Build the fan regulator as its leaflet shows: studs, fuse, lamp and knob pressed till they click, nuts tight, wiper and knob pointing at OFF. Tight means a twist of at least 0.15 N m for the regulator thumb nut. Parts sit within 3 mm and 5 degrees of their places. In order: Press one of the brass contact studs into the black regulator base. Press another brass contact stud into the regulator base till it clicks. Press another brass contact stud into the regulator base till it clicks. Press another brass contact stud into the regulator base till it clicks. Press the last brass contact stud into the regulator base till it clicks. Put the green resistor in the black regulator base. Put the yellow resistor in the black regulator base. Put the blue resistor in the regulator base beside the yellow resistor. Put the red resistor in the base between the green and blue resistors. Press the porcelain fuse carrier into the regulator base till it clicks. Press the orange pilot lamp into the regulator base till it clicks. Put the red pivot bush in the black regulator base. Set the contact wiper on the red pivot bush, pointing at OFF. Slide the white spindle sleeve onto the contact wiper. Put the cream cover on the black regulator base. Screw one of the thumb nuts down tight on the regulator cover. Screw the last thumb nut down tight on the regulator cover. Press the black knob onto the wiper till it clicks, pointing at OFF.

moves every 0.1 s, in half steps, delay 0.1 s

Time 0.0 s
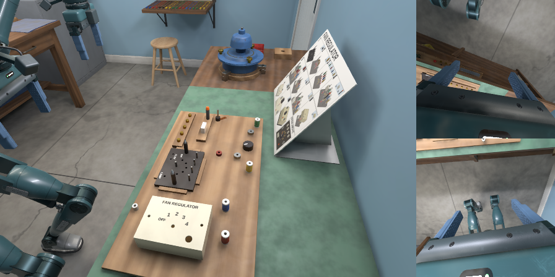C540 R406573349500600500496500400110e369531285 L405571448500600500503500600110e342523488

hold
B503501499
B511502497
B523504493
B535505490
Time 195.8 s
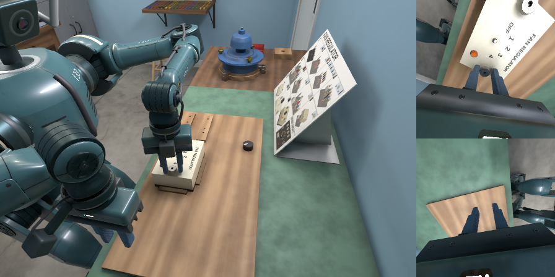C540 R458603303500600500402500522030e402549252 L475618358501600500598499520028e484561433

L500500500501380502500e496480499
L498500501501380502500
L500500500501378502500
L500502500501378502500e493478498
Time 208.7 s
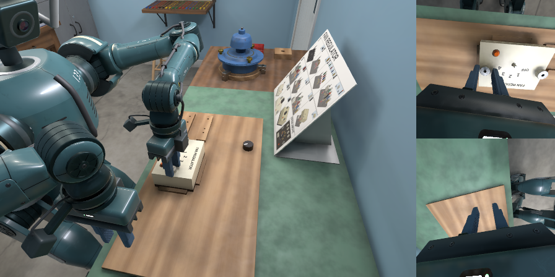C540 R458603303500600500402500522030e402549252 L475618358500600500535500594028e484560433

L498500501501378502500
L499500498501378502500
L500500500501396502490e493478498
L500500500500478500500
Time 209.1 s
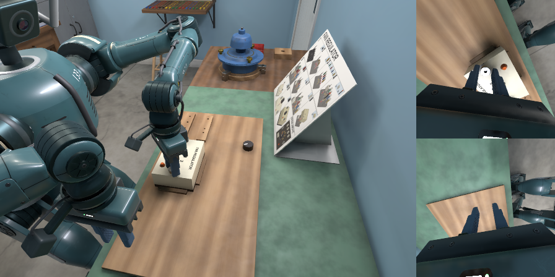C540 R458603303500600500402500522030e402549252 L475618358500600500440500580028e483556433

L500500500499568498500
L500500500499612498500
L500500500499622498500
L500500500499622498500e505518503
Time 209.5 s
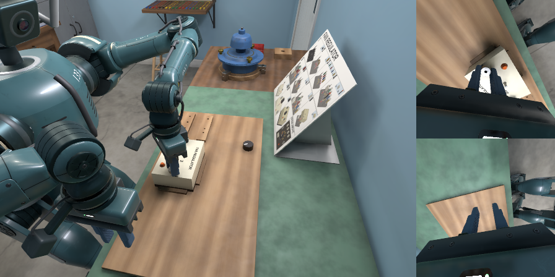C540 R458603303500600500402500522030e402549252 L475618358500600500452500588021e483557433

L501500502499622498500
L501500502499622498500
L501500502499616498500e503514503
L501500504500588500500
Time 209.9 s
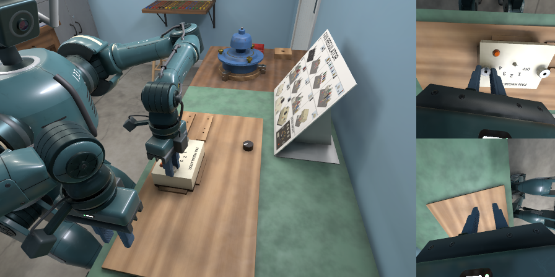C540 R458603303500600500402500522030e402549252 L475618358501600500549500587021e484561433

L501500504500558500500
L501500504500542500500
L501500504500540500500
L501500504500540500500
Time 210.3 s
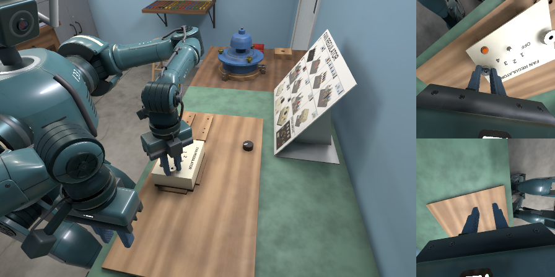C540 R458603303500600500402500522030e402549252 L475618358500600500583500555021e485563433

L501500504502544499500
L503500503501572497500e500502500
L504500505499602498500
L504500505499618498500
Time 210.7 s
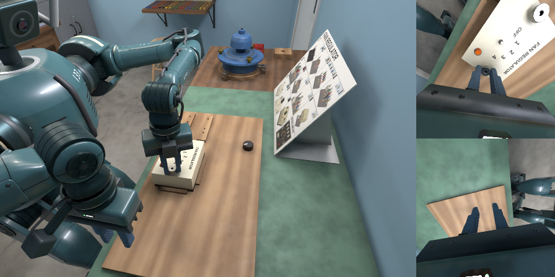C540 R458603303500600500402500522030e402549252 L475618358500600500599500515021e485564433

L504500505501622496500e502512499
L504500505501622496500
L506500504501620496500e501506504
L506500504499620498500
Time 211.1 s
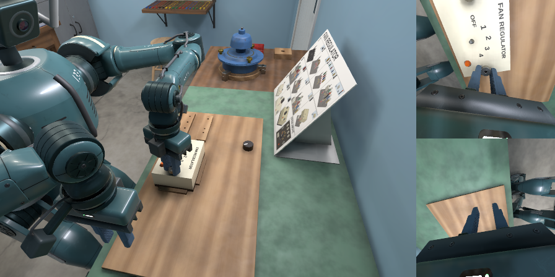C540 R457603303500600500402500522030e402549252 L475618358500600500574500433021e485568433

L505500503499620496500
L505500503499622496500e501506502
L505500503499622496500
L507500502499620496500
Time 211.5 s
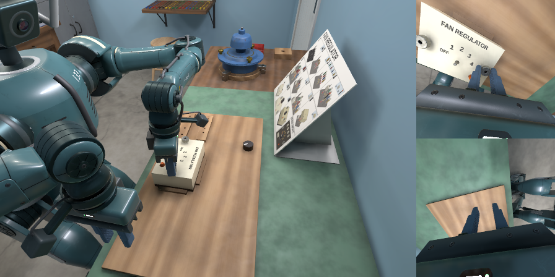C540 R457603303500600500402500522030e402549252 L474618358500600500506500400021e486570432

L507500502499620496500
L506500500499622496500e501502502
L504500501499614496500
L504500501499570498500
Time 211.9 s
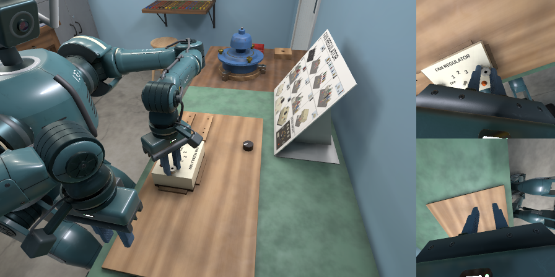C540 R458603303500600500402500522030e402549252 L475618358500600501418500442021e486572432

L504500501499526498500
hold
hold
L500500500500500500500
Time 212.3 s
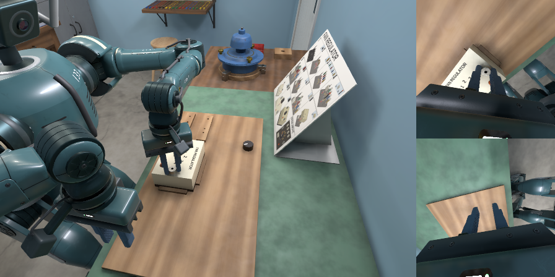C540 R457603303500600500402500522030e402549252 L475618358500600501404500471021e486572432

hold
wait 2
L503498501500456500507
L504498501500416500500
L504498499501400502500
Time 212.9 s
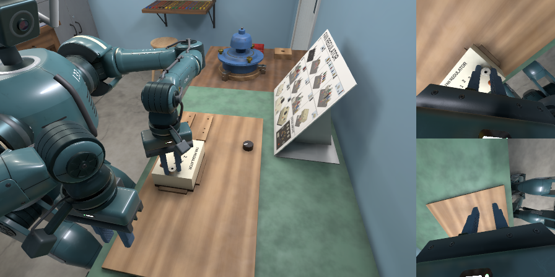C540 R458603303500600500402500522030e402549252 L475618358500600501408501461026e486572432

L502500499501400502500e499488504
L498500501501400502500
L498500501501400502500
L500500500501400502500
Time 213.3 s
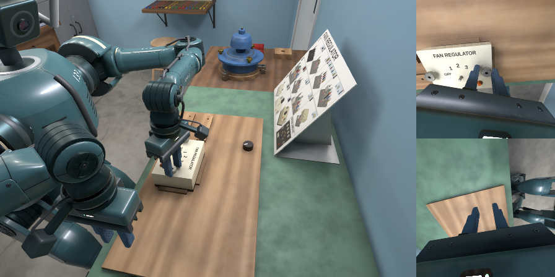C540 R458603303500600500402500522030e402549252 L475618358500600500450500413028e486570433

L502500499500400500500
L500500500502398499500e499484503
L500500500501406502473
L500500500501442502500
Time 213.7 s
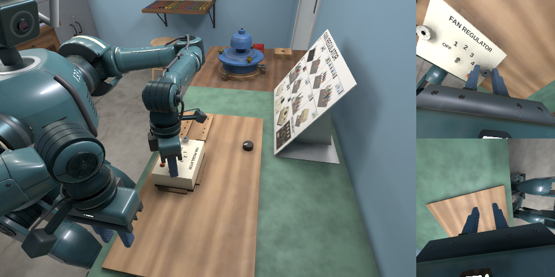C540 R458603303500600500402500522030e402549252 L475618358501600500531500405028e486569433

L500500500501478502500
hold
L500500500500506500500
L500500500499532498500
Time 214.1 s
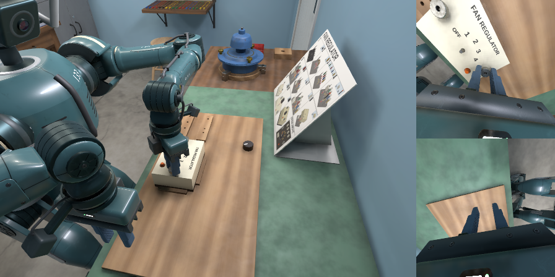C540 R458603303500600500402500522030e402549252 L475618358500600500555500417020e485568433

L500500500499560498500
L500500500499574498500
L498500501499574498500
L498500501500570500500
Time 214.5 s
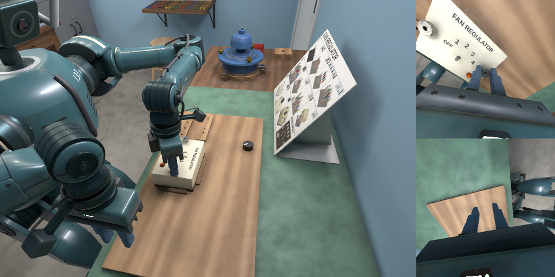C540 R458603303500600500402500522030e402549252 L475618358500600500521500402020e486569432

L501500502500566500500e500500500
L501500502500562500500
L501500504499556498500
L501500504499536498500
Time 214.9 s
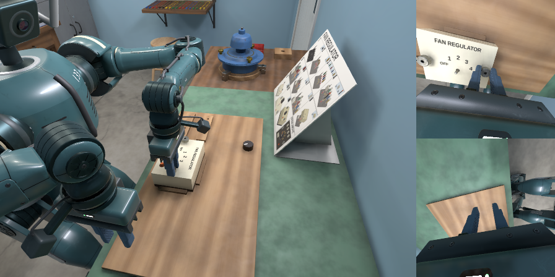C540 R458603303500600500402500522030e402549252 L475618358500600501478501402020e486570432

L501500504500514500500
hold
hold
L501500504500518500500
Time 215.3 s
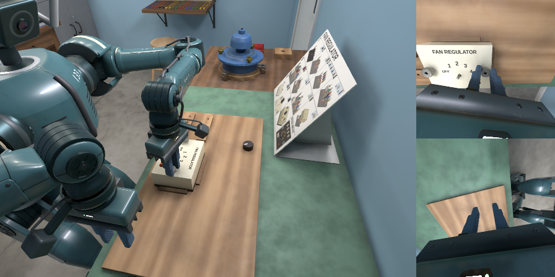C540 R458603303500600500402500522030e402549252 L475618358501600500457500409020e486570432

L501500504500536500500
L501502504500544500500
L501502504500542500500
L502502506500526500500
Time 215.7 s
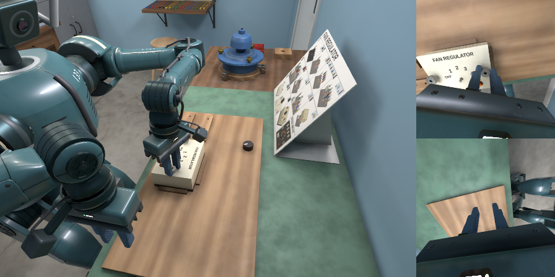C540 R457603303500600500402500522030e402549252 L475618358500600500440500420020e486571432

hold
hold
L500500500500500500500
hold
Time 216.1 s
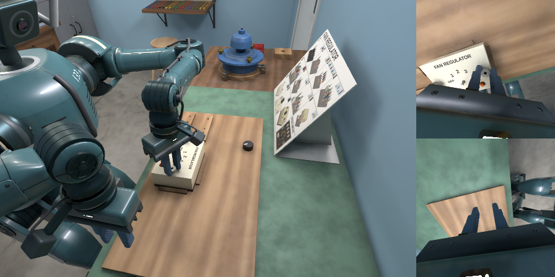C540 R457603303500600500402500522030e402549252 L475618358500600500431500427020e486572432

hold
hold
L500500500
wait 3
L500500500500500500510
hold
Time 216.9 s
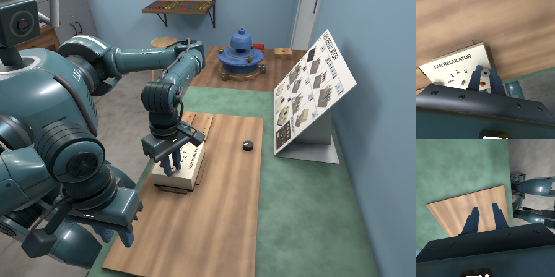C540 R458603303500600500402500522030e402549252 L475618358501600500431500427020e486572432

hold
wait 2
L501490502
L501474504500502500517
L507456508500498500500
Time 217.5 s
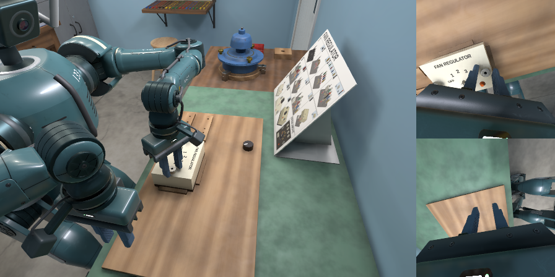C540 R458603303500600500402500522030e402549252 L475618358500600500431500427030e486571432

L514444512500488500500
L527448518501466502500
L543468528503438501500
L554488535503422501500e497486537
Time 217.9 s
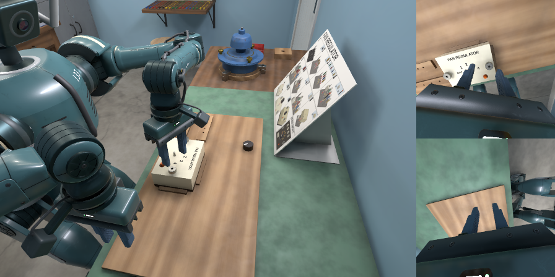C540 R458603303500600500402500522030e402549252 L478607360500600500440500420047e485566434

L559498538500416500500e497490541
L559504539500416500500e497496541
L562510541501418502500e497502537
L564514542501418502500e497504535
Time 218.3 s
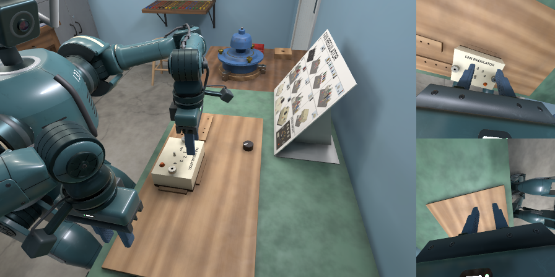C540 R458603303500600500402500522030e402549252 L490605368500600500496500400047e485564442

L562518543502416499500
L562520543502416499500
L564522542500416500500
L564526542500418500500
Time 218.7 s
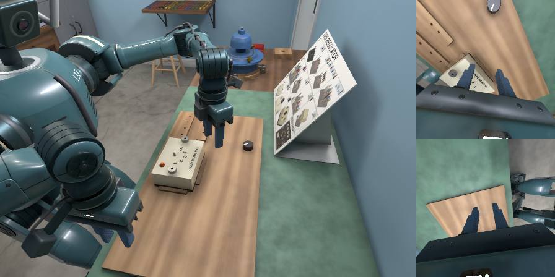C540 R458603303500600500402500522030e402549252 L503609377500600500555500416047e484566449

L562528541501418502500e497508518
L561530539501418502500e498508513
L561532539502416499500e499510509
L557536538502418499500e500514506
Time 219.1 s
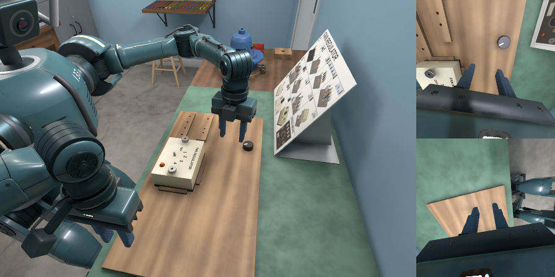C540 R458603303500600500402500522030e402549252 L517614386499600500593501464047e483568453

L552538536500420500500e500514506
L540538527500436500500
L526536517500464500500
L515524508500486500500
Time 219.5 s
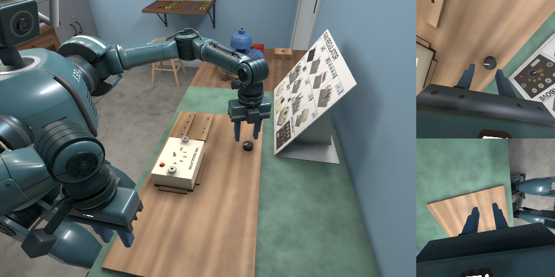C540 R458603303500600500402500522030e402549252 L528622394500600500598500519047e483572454

hold
hold
hold
hold
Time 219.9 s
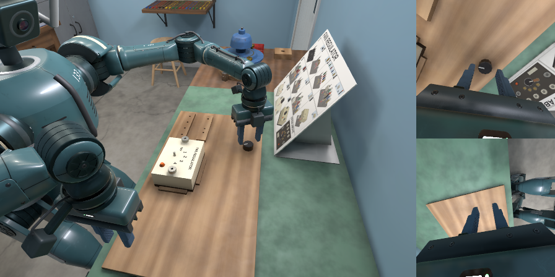C540 R458603303500600500402500522030e402549252 L530625395500600500597501526047e484573454

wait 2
L497512499
L497522499
L498528501
L500524500500500500460
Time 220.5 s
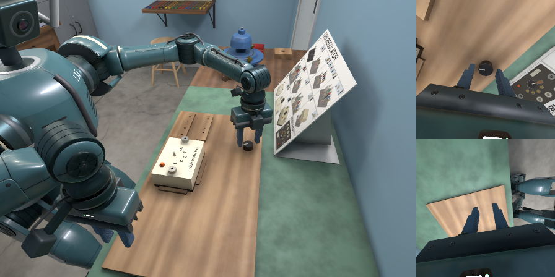C540 R458603303500600500402500522030e402549252 L530628394500600500597500525047e484574454

L500516500500500500460
L500504500500500500460
L500500500500500500465
hold
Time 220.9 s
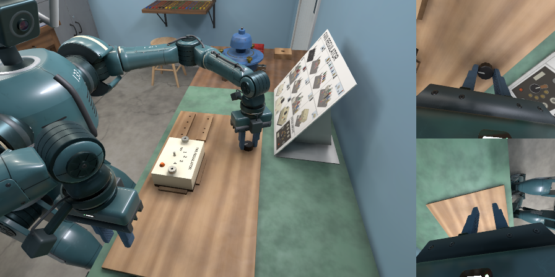C540 R458603303500600500402500522030e402549252 L530631394500600500597500525033e484576454

hold
L499498498
L497484499
L495468497500504500500
L485454494499518498500
L473448490499536498500
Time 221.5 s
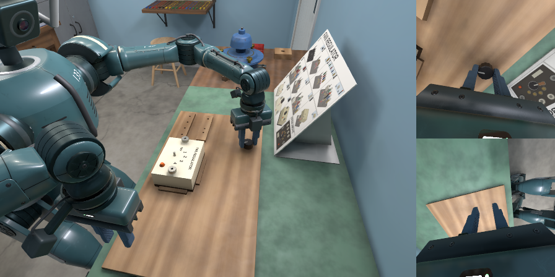C540 R458603303500600500402500522030e402549252 L529628394500600500597500524033e484575454

L465450488502548499500e496470506
L460458486500554500500
L457464485500556500500
L457468485500556500500
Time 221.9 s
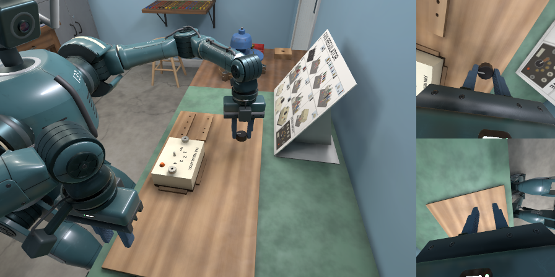C540 R457603303500600500402500522030e402550252 L522618392500600500600500492033e483569456

L455472483500556500500
L454476481500556500500
L455478483500556500500
L452480482500556500500e499488498
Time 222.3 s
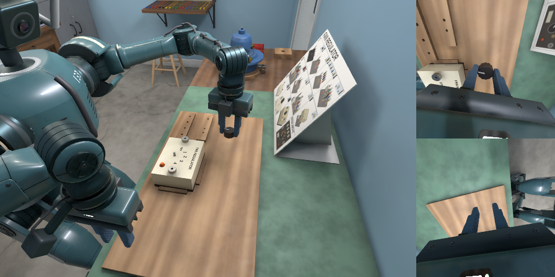C540 R458603303500600500402500522030e402550252 L514612388501600500590500457033e482567456

L452482482500556500500e499488498
L452484482500556500500e501492496
L452486482500556500500e501496496
L452486482500556500500e501496496
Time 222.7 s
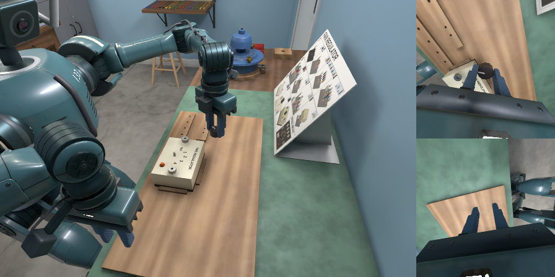C540 R458603303500600500402500522030e402549252 L503608385501600500564500423033e482565456

L453488484500556500500e501496491
L455490483500556500500
L455492483500556500500
L454492481500556500500
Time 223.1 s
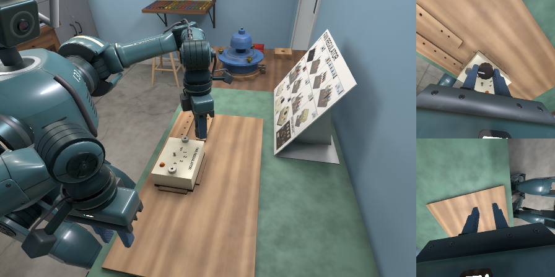C540 R458603303500600500402500522030e402549252 L492605381501600500522500402033e483565454

L455494483500556500500
L457496485500556500500
L457498485500556500500
L459502484500554500500e503498484
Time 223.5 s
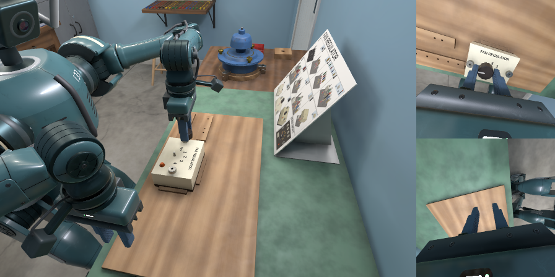C540 R458603303500600500402500522030e402549252 L482604377501600500480500402033e483565451

L467506488498544501500
L473508490498532501500
L485508494501516502500
hold
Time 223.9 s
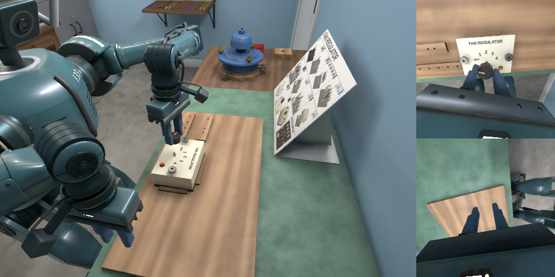C540 R458603303500600500402500522030e402549252 L475605374501600500449500414033e484566448

L500500500500500500500
hold
hold
hold
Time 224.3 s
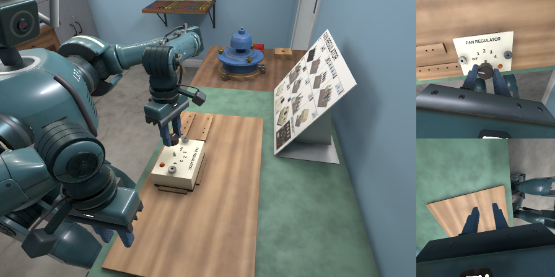C540 R458603303500600500402500522030e402549252 L474605374500600500447500415033e484566447

hold
L501508502
L501518502
L500528500
L500534500
L500530500
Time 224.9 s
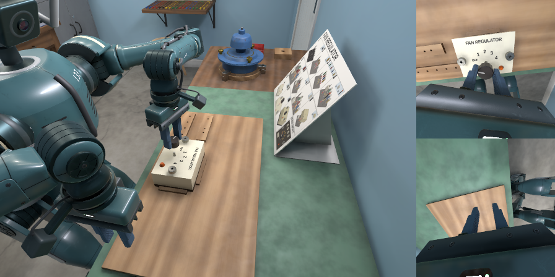C540 R458603303500600500402500522030e402549252 L474609374500600500447500415033e484568448

L500524500
L500516500
L500512500
L500514500
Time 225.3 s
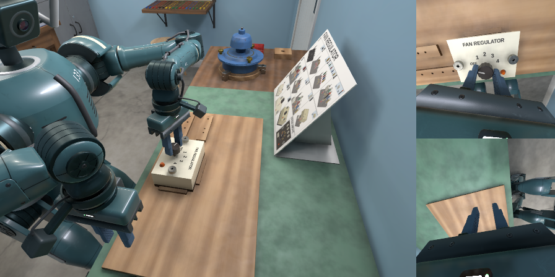C540 R458603303500600500402500522030e402549252 L474614374500600500447500415033e485571448

L500518500
L500522500
L500522500
L500514500
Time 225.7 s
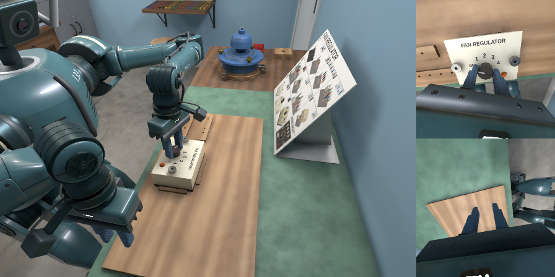C540 R458603303500600500402500522030e402549252 L474617374500600500447500415033e485572448

L500520500
L500522500
hold
L501512502
